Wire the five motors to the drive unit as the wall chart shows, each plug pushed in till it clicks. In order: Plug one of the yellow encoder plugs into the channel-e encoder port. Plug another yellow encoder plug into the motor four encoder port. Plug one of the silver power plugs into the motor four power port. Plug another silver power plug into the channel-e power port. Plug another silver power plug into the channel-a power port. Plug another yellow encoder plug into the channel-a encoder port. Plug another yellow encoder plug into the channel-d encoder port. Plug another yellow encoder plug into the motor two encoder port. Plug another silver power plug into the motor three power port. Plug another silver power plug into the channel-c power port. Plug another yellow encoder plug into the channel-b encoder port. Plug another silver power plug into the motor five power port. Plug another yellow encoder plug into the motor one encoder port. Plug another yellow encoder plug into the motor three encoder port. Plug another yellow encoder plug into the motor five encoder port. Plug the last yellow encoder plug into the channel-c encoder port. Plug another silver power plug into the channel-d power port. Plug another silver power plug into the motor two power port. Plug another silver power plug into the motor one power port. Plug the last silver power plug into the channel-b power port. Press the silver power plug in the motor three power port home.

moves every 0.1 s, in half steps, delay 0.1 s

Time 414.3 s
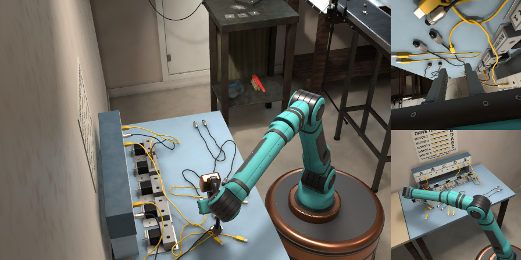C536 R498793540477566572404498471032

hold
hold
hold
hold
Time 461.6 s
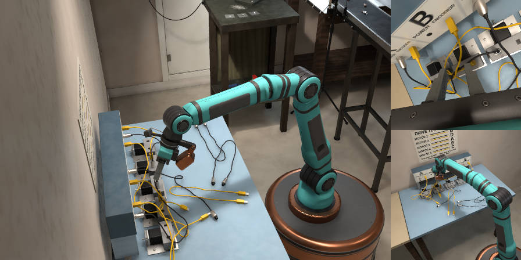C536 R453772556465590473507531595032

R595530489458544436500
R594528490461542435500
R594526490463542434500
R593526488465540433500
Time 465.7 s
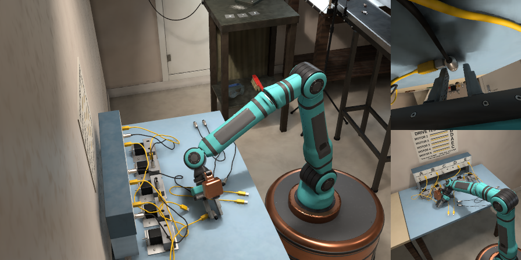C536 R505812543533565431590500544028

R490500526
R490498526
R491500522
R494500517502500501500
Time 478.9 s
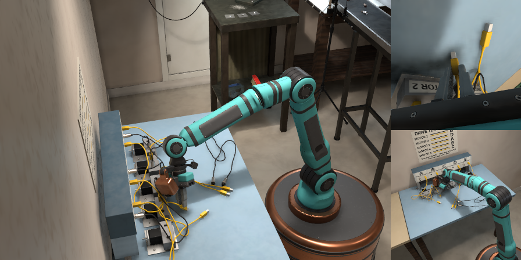C536 R472808553509587452584467457012

R490422489513522520500
R484418474520538528500
R475426461523550533500
R471438452521558539500
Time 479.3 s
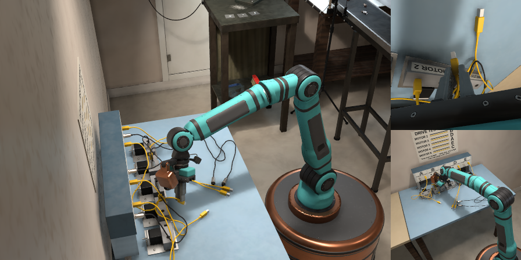C536 R470797551494591458580480444012

R467444447516560543500
R469444445507562547500
R468442443497560550500
R469440440486556553500
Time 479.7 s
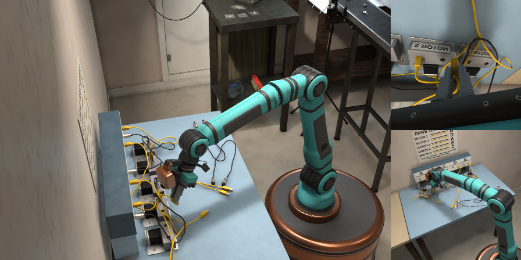C536 R465789543461589474558502419012

R470442437477550554500
R471468436470542552500
R474504440467532544500
R484546456476520530500
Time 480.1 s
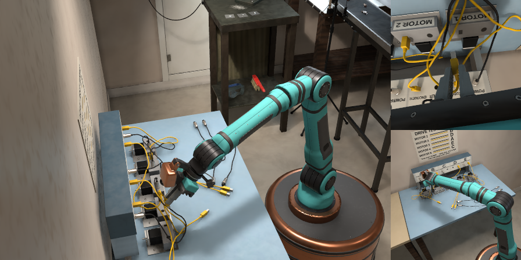C536 R459781531429568480530503405012

R493570475488510513500
R498568491
R502552501501502498500
R501528502
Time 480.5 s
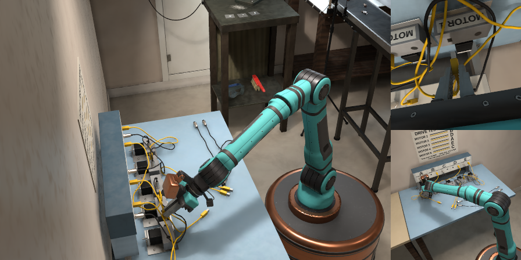C536 R458791528425562480526499403012

hold
R501502502501500498500
hold
hold
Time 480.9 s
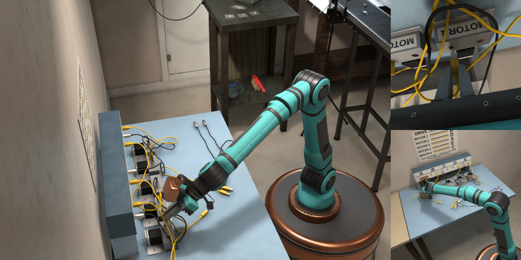C536 R458794528425563480525500403012

hold
R501498504
R501504504499504502500
R501508504
R501512502
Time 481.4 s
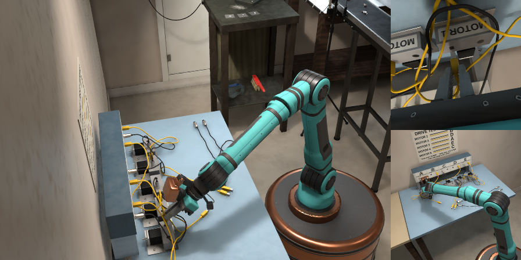C536 R458795528425563481524500403012

R500512502500502502500
R500512502
R501512502
R501512502
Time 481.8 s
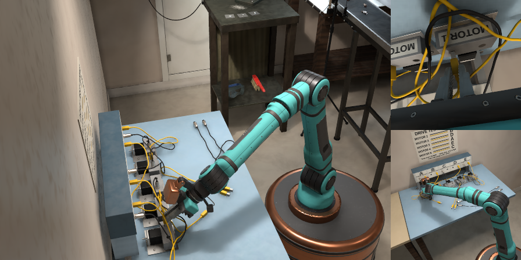C536 R458797528424563482523500403012

R501512502
R501514502
R501518502
R501524502
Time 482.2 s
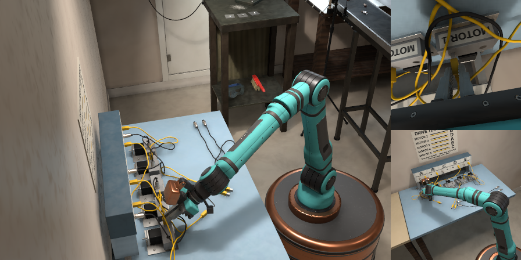C536 R458798528423561481523499403012

R501528502
R501522502
R501526502
R501530502
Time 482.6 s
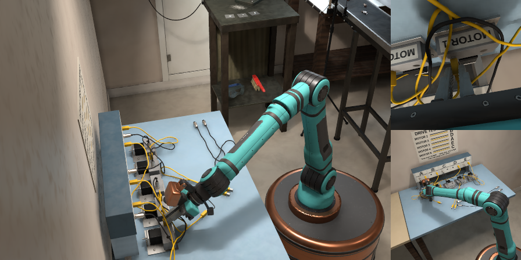C536 R458799528423560481523499403012

R500532502
R500532502
R500498502501500496500
hold
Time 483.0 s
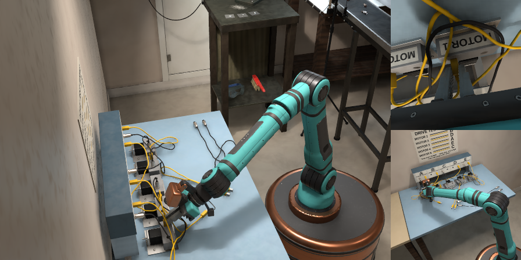C536 R458800528422559481523499403012

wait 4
R501496502
hold
hold
hold
R501496502500500500520
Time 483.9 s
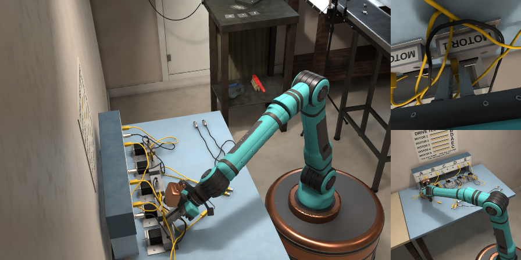C536 R458800528423561481523500403012

hold
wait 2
R503494503
R509484504499500498500
R517470506502498499500
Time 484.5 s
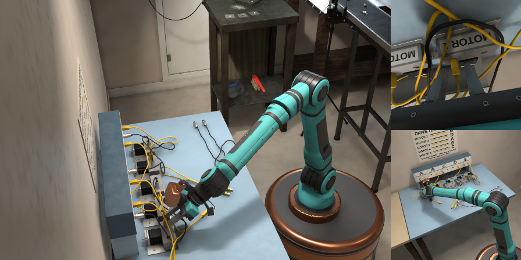C536 R458800528423561481523500403032

R530450511513498497500
R538440513528498494500
R541440516545498484500
R539452518558496473500
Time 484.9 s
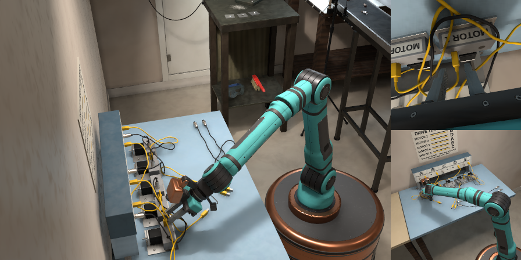C536 R462794529424564484524505403032

R537468516563494463500
R538476512563490457500
R541484510560486451500
R542486508557482445500
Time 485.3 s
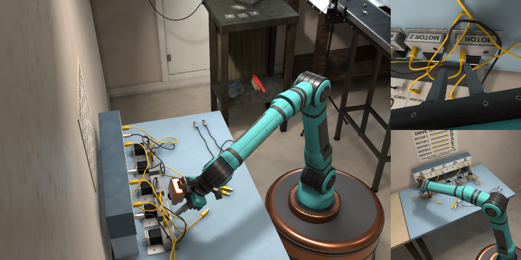C536 R468788531437577505530531410032

R543488506550478440500
R542488505544476437500
R542488504538474434500
R541488504535472434500
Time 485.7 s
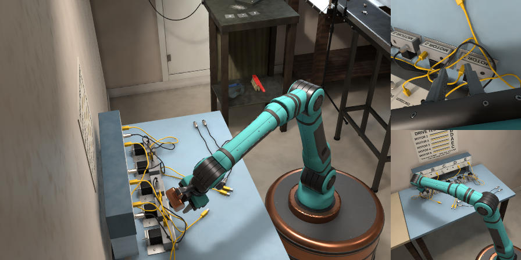C536 R475786532461589524552543426032

R541492504530472431500
R541498507526472429500
R536510511523472428500
R530520518521474430500
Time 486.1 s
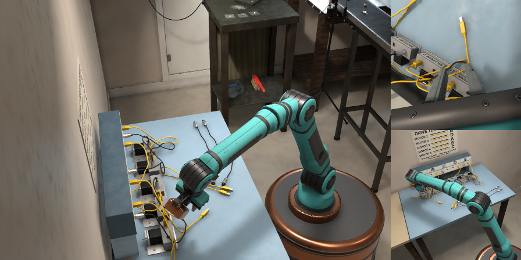C536 R482785532490593537577530444032

R526530522516480440500
R522538522512486452500
R515536521509494469500
R510530517507498483500
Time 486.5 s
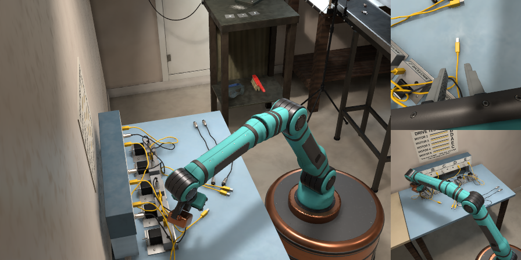C536 R486789535516587546590506457032

R505516511
hold
R502500504
hold
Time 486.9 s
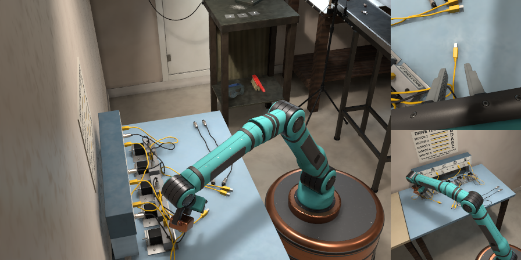C536 R487793537522584549591501458032

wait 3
R504494509
R508490516498498501500
R511490524496498502500
R514490525495498503500
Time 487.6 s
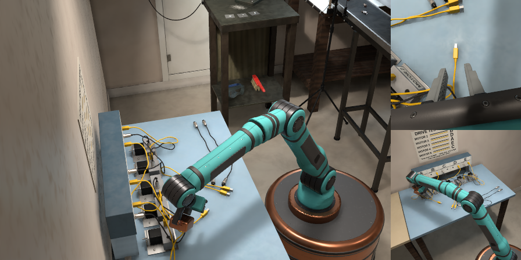C536 R488793537522584549591501458032

R514494525495498503500
R513500523495498504500
R512502521
R509508520
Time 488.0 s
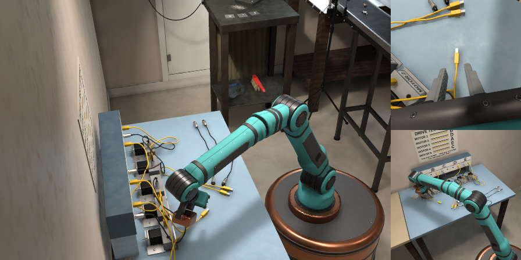C536 R490793541520586547591501459032

R508528518
R507552521
R511568524
R511574526
